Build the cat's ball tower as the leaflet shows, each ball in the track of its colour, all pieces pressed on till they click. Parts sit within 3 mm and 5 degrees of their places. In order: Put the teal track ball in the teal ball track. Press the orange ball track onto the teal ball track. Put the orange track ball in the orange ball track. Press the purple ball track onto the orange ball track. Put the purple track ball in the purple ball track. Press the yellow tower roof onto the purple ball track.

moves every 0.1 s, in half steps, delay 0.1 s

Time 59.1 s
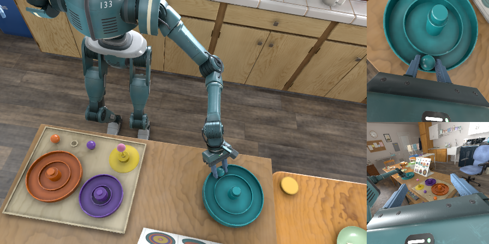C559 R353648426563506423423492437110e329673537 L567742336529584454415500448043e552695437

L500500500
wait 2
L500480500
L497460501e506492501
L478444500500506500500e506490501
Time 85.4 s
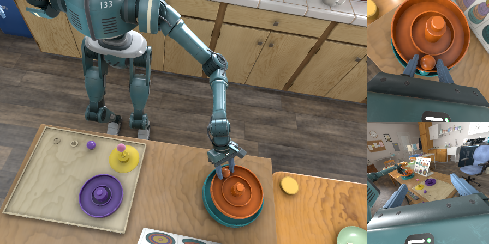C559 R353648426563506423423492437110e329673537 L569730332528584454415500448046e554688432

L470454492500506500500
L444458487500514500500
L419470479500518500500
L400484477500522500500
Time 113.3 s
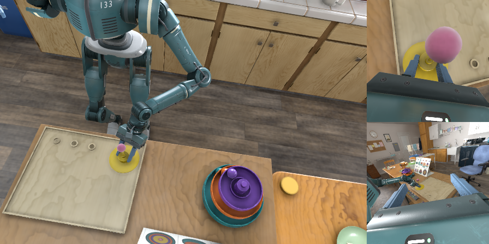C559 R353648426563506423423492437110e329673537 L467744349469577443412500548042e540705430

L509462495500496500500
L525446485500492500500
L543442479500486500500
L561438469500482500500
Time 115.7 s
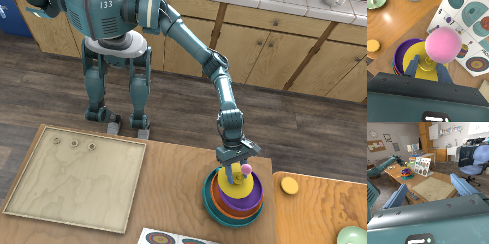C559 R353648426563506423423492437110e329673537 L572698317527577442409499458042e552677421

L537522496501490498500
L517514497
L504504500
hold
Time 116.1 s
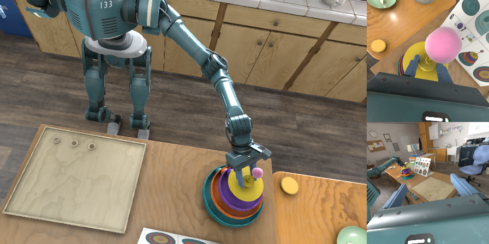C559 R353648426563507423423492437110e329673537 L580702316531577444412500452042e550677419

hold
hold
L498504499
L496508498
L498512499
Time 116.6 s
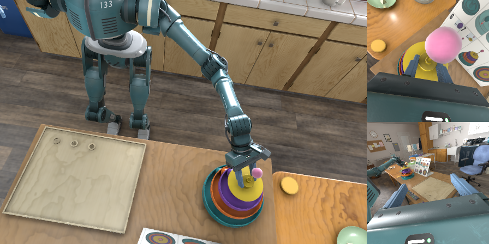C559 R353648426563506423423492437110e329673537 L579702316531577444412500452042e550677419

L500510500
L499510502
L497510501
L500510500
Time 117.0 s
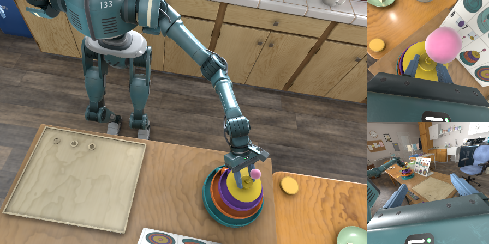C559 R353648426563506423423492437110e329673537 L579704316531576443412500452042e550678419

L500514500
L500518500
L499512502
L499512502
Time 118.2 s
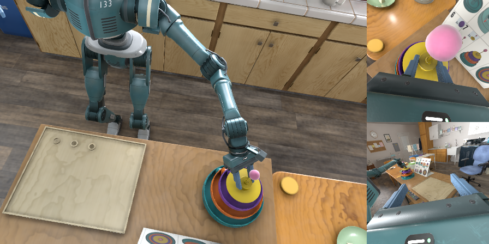C559 R353648427563506423423492437110e329673537 L579707316532574441412500452042e551679421

L504506497502500501500
hold
hold
hold
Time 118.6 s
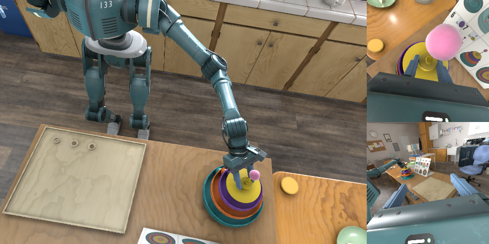C559 R353648426563506423423492437110e329673537 L579707316532574441412500452042e551679421

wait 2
L502500496
L504496497
L504494497
hold
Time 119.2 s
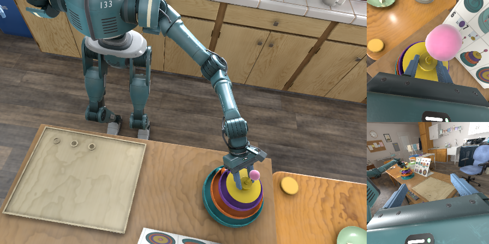C559 R353648426563506423423492437110e329673537 L579707315532575442412500452042e551679421

hold
L500500500
hold
hold
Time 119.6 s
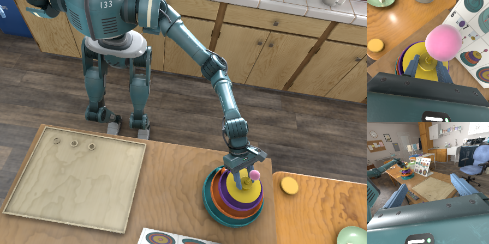C559 R353648426563506423423492437110e329673537 L579707316532575442412500452042e551679421

hold
L500500500
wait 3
L500500500500500500517
hold
hold
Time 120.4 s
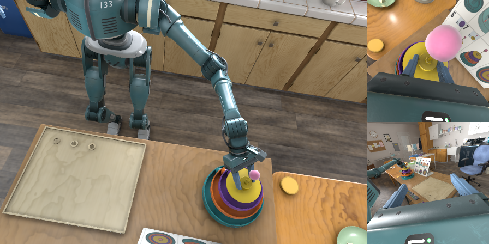C559 R353648426563506423423492437110e329673537 L579707316532575442412500452051e551679421

hold
hold
hold
L497486507
L491470518
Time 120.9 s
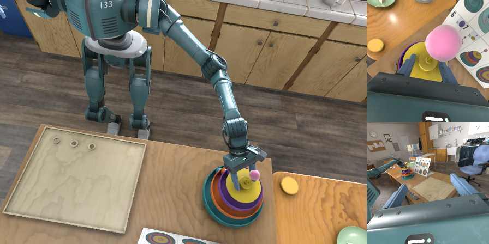C559 R353648426563506423423492437110e329673537 L579707316532575442412500452059e551679421

L485456531
L478448541
L475440548
L473434551
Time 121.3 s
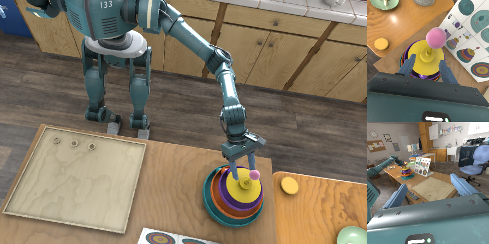C559 R353648426563506423423492437110e329673537 L575696323532575442412500452059e556676426

L473436551500500500500
L476444546
L482458533
L487470523
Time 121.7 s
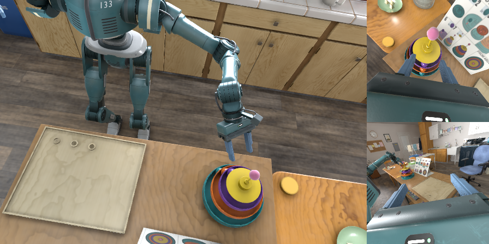C559 R353648426563506423423492437110e329673537 L570683333532574441412500452059e562671434

L492484512
hold
hold
hold
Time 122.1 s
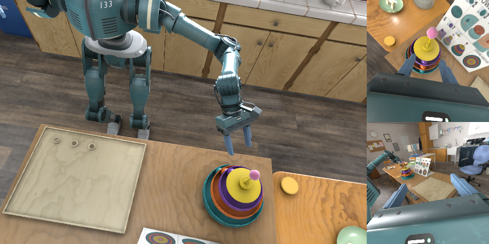C559 R353648426563506423423492437110e329673537 L568680336532574441412500452059e563669436

hold
hold
hold
hold
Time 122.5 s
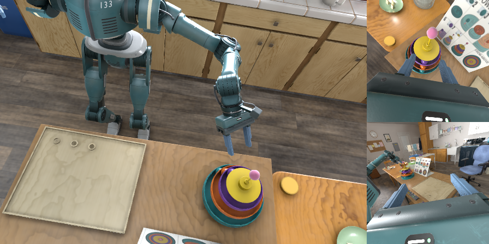C559 R353648426563506423423492437110e329673537 L568680336532575441412500452059e563669436

hold
hold
hold
hold
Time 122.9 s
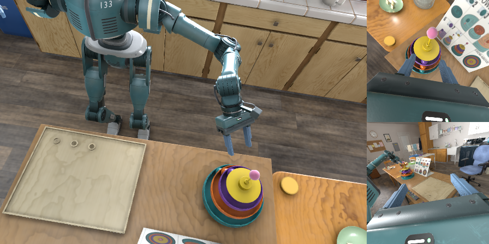C559 R353648426563506423423492437110e329673537 L568680336532575441412500452059e563669436

done
